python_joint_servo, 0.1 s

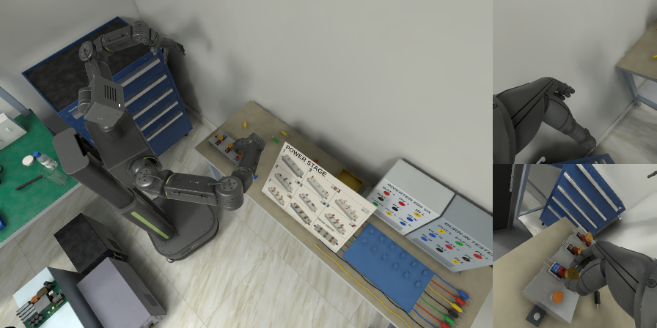R joints 101 53 -117 98 132 -57 -78, 465 -183 69, 0 -1 -100, -23 97 -1, 19, tips 13 25 103, 17 57 105, 3 57 104, -11 53 102, -23 54 92. L joints 147 78 -117 119 90 -81 40, 448 330 313, 0 0 -100, -100 0 0, 81, tips 13 10 103, 18 -89 104, 3 -90 105, -11 -90 102, -24 -88 86. Torso joints 676. Base. Camera 173 -792 1211, 22 42 -88, 82 -56 -7
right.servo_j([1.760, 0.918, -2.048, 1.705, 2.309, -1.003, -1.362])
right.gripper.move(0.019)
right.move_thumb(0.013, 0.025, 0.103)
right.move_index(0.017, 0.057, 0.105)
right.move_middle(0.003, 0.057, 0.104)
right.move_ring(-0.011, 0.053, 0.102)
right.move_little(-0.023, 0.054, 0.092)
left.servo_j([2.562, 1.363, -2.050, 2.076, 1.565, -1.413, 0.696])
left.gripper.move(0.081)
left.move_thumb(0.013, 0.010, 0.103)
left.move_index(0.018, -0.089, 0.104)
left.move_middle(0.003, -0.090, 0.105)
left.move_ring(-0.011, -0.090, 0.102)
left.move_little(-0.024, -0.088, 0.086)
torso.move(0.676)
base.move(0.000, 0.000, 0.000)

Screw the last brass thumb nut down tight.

right.servo_j([1.912, 1.023, -2.228, 1.947, 1.990, -0.605, -0.629])
right.gripper.move(0.004)
right.move_thumb(0.014, 0.037, 0.100)
right.move_index(0.017, 0.048, 0.103)
right.move_middle(0.003, 0.053, 0.103)
right.move_ring(-0.011, 0.052, 0.102)
left.servo_j([2.560, 1.360, -2.051, 2.073, 1.565, -1.411, 0.696])
